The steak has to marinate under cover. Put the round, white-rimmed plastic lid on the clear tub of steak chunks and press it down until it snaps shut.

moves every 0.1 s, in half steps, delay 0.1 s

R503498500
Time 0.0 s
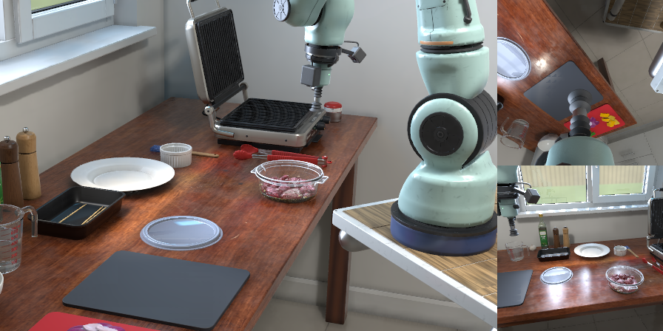C519 R535604637493600500576505435040e565487577

R491504505503500503500
R475514515505500506500
R457522524508500506500
R445530532508500506500
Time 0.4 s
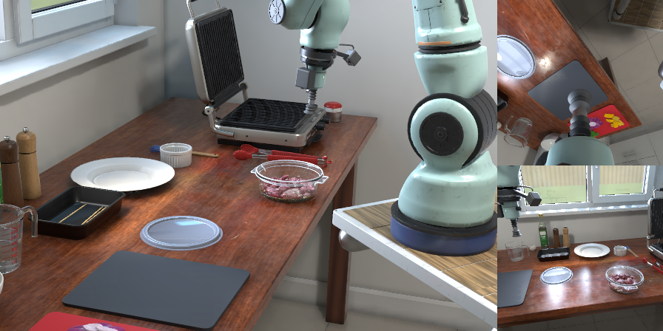C519 R531606639491600502576508435040e562488579

R437536538508500506500
R431542540510500507500
R428544540508500509500
R429546542508502509500
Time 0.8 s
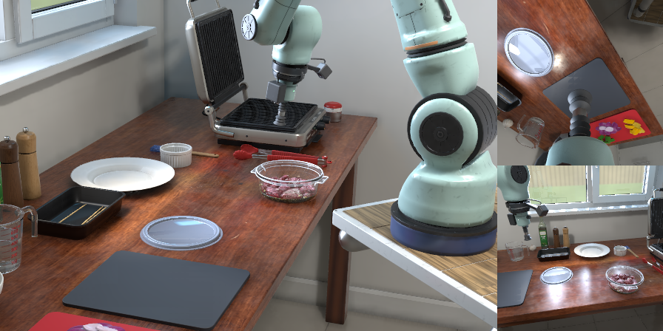C519 R518613647487599508575515436040e549494587

R431548540510500507500
R432552539510500507500
R435554539510500507500
R437556538510500507500
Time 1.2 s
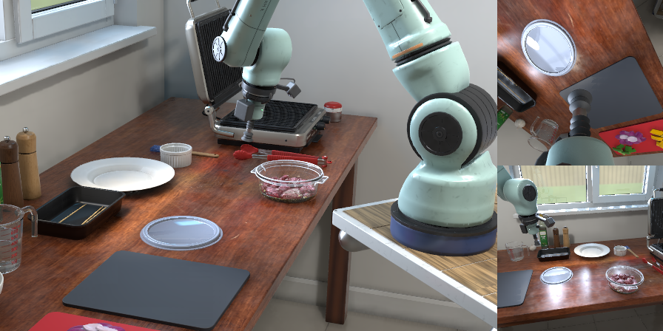C519 R500626657482597515574524437040e534503596

R439560535508500509500
R441564534508500509500
R447566534510500507500
R450570531510500507500
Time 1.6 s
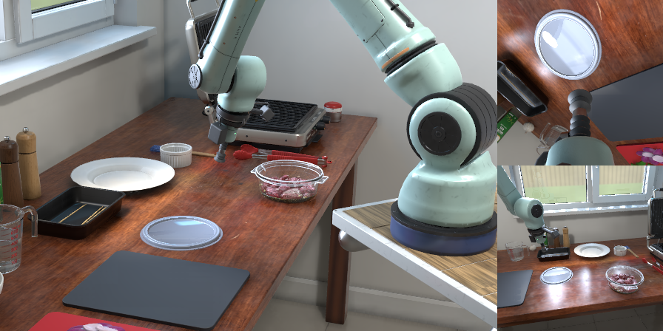C519 R486640665476595521572531439040e522516605

R454576527510500507500
R460580524510500507500
R471578519508500509500
R481572515508500509500
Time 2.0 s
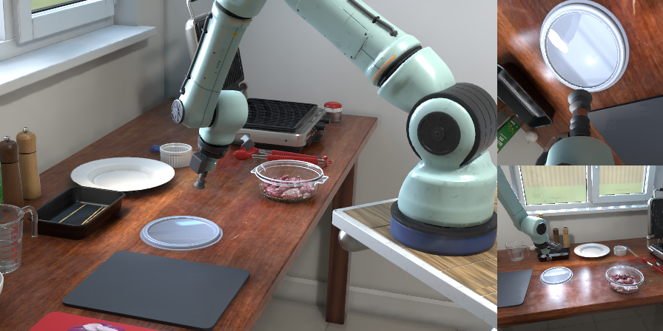C519 R476658671472592527571539441040e512531612

R488558508508500506500
R493546504508500506500
R499528501507500507500
hold
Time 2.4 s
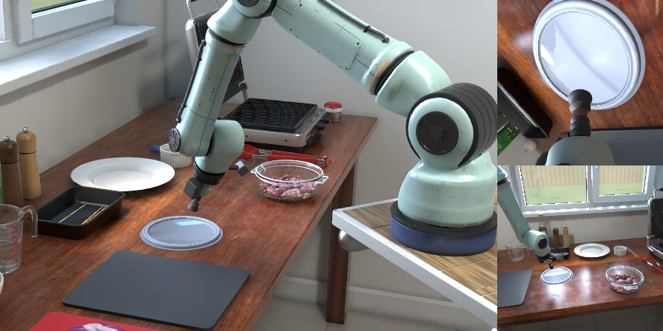C519 R473671673468589532568546443040e509543619

R501498499
hold
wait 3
R504494499
hold
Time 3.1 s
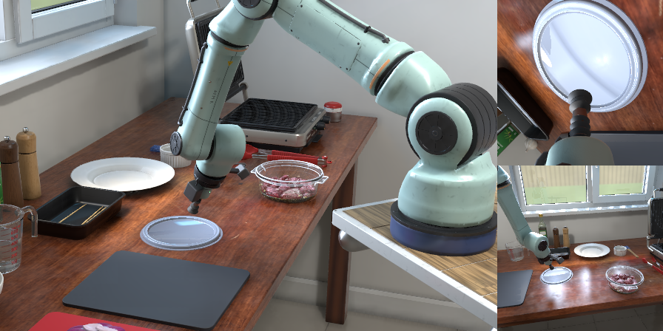C519 R473671673466588533568547444040e509544620

hold
R501500501499500499500
R494508511490502490500
R482520519482502481500
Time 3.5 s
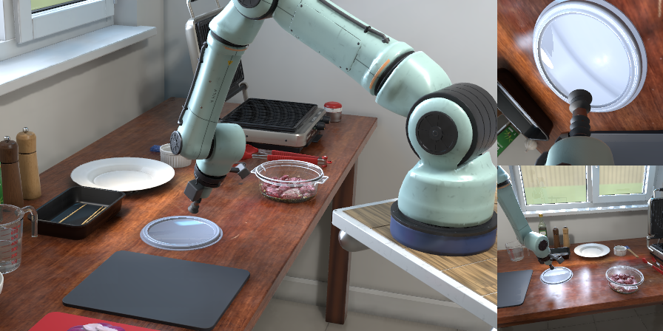C519 R473671674468589532568545443040e509544620

R475528523477500478500e465556492
R478534523477500478460e476564506
R487536518478500477500
R491536511478500477500
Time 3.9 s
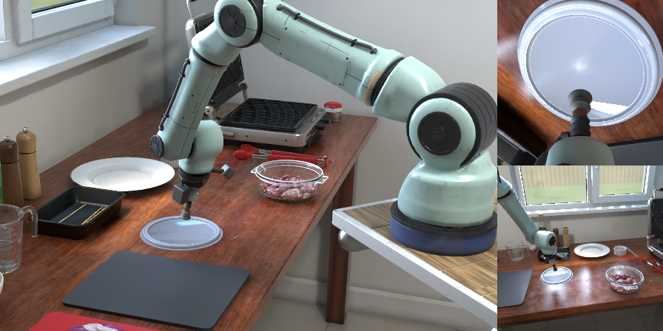C519 R468679679484597516574523437040e502555618

R496530507478500479500
R498526504479500481500
R500520500488500487500
R501514499
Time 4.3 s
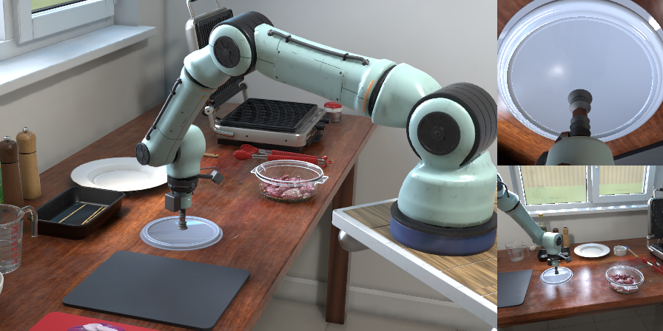C519 R467686680499600501576501435000e500569622

hold
R503502500
R504488502
R506470503
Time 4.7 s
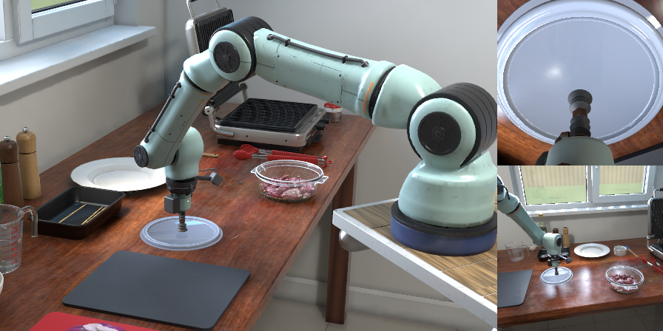C519 R467686680500600500576500435000e500571622

R512450510
R521436519
R534430534
R545430545
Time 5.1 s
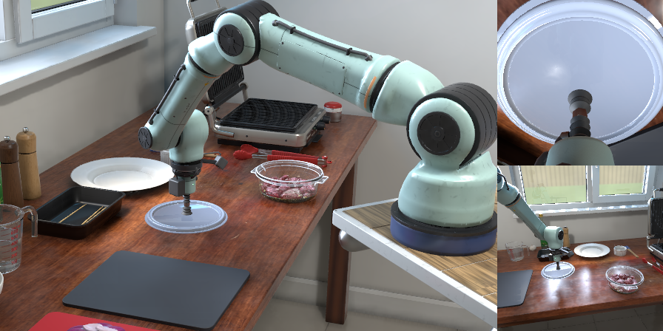C519 R469677682500600500576500435000e502564622

R556440554
R560450561
R564458566
R566464567
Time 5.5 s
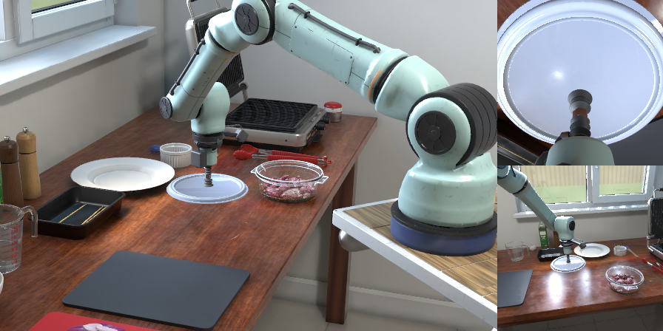C519 R482663696500600500576500435000e510555628

R569474567
R569478567
R570484569
R570488572e551518548
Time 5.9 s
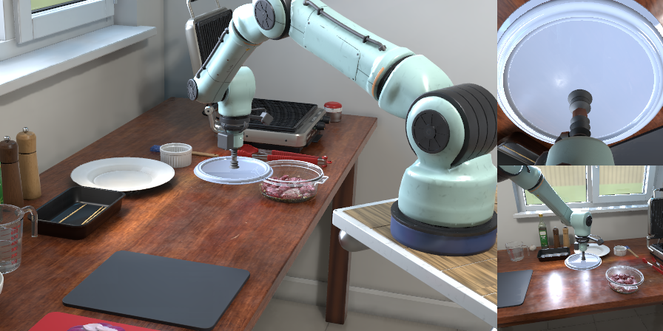C519 R497658711500600500576500435000e519555637

R570492572
R571494570
R570502569
R571506570
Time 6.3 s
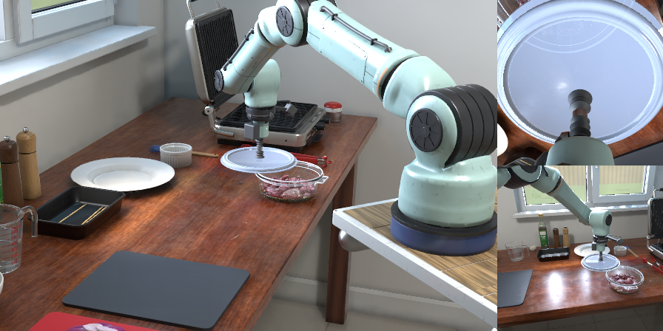C519 R512657727500600500576500435000e530560647

R569512567
R562518563
R549524550
R539528535
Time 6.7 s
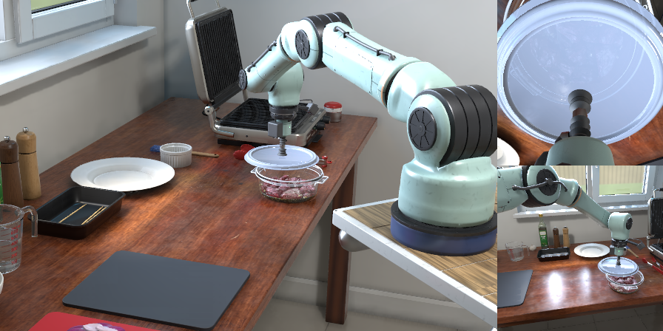C519 R525660740500600500576500435000e540573656

R523526522
R510520510
R506510503
hold
